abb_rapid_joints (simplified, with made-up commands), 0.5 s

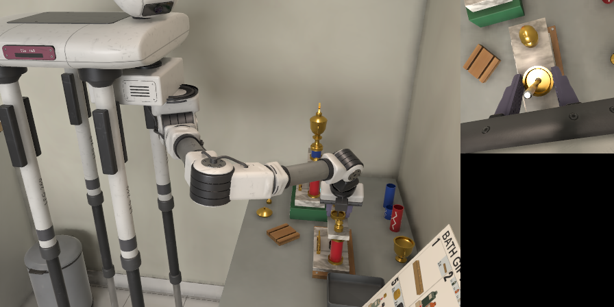R joints 66 93 -97 108 -69 66 -55, 706 -6 150, 0 43 -90, 100 1 0, 41. Torso joints 667. Base. Camera 625 -1096 856, -19 88 -44, 98 20 -3
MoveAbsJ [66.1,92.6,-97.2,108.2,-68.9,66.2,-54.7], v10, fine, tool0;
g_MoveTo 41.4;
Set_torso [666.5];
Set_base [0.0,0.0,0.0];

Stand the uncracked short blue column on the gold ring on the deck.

MoveAbsJ [66.3,93.3,-96.2,108.4,-68.1,66.9,-54.5], v20, fine, tool0;
g_MoveTo 51.4;
Set_base [-0.2,0.0,0.0];
